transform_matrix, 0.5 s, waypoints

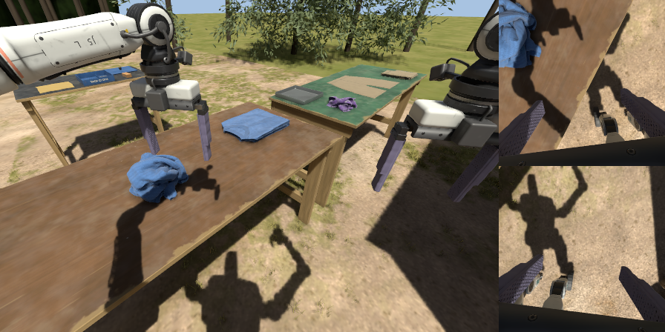R 515 -242 1098, 0 0 -100, 0 -100 0, 128. L 547 270 1098, 0 0 -100, 0 -100 0, 128. Base. Head 12 37. Camera 154 17 1382, 78 16 -60, 20 -98 0
right matrix: 1.000 -0.001 0.002 0.515 -0.001 -1.000 0.001 -0.242 0.002 -0.001 -1.000 1.098; gripper: 0.128
left matrix: 1.000 0.001 0.002 0.547 0.001 -1.000 0.000 0.270 0.002 0.000 -1.000 1.098; gripper: 0.128
base: 0.000 0.000 0.000
head: 0.201 0.649

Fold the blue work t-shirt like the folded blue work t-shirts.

right matrix: 1.000 -0.001 0.000 0.516 -0.001 -1.000 0.000 -0.241 0.000 0.000 -1.000 1.098
left matrix: 1.000 0.001 0.000 0.547 0.001 -1.000 0.000 0.270 0.000 0.000 -1.000 1.098
base: 0.146 0.000 0.003
head: 0.199 0.650
